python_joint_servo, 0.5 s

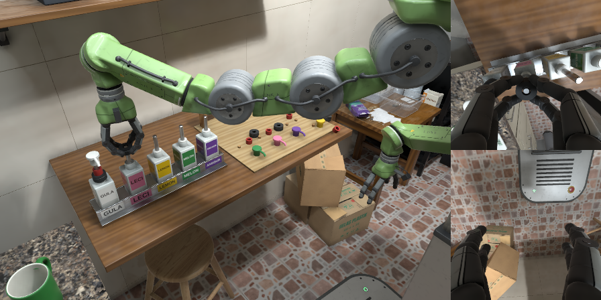R joints -3 -51 48 72 156 82 70, 251 -187 713, 0 0 -100, 0 100 0, 126, tips 18 -74 147, 18 74 147, -18 74 147, -18 -74 147. L joints 45 60 7 45 121 146 156, 510 634 1092, 0 0 -100, -17 -98 0, 8, tips 20 12 144, 18 -12 145, -18 -12 145, -18 13 145. Torso joints 796. Base. Camera -244 773 1584, 70 -41 -58, -53 -85 -3
right.servo_j([-0.055, -0.884, 0.835, 1.260, 2.731, 1.434, 1.215])
right.gripper.move(0.126)
right.move_thumb(0.018, -0.074, 0.147)
right.move_index(0.018, 0.074, 0.147)
right.move_middle(-0.018, 0.074, 0.147)
right.move_ring(-0.018, -0.074, 0.147)
left.servo_j([0.792, 1.046, 0.118, 0.791, 2.114, 2.554, 2.718])
left.gripper.move(0.008)
left.move_thumb(0.020, 0.012, 0.144)
left.move_index(0.018, -0.012, 0.145)
left.move_middle(-0.018, -0.012, 0.145)
left.move_ring(-0.018, 0.013, 0.145)
torso.move(0.796)
base.move(0.000, 0.000, 0.000)

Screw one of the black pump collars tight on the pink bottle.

left.servo_j([0.794, 1.029, 0.043, 0.820, 2.217, 2.419, 2.820])
left.gripper.move(0.000)
left.move_thumb(0.019, -0.005, 0.136)
left.move_index(0.018, 0.014, 0.130)
left.move_middle(-0.018, 0.014, 0.130)
left.move_ring(-0.018, -0.014, 0.131)
